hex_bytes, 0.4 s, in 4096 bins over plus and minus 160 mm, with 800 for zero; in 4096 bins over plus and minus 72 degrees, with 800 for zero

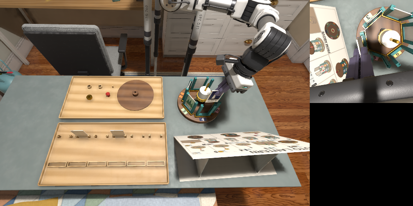R 254 475 334, -25 97 -2, -8 0 100, 1. Base. Camera 1509, 2 86 51, 100 -2 0

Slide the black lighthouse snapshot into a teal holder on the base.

7DD80284B7FC80782EFF8800800800
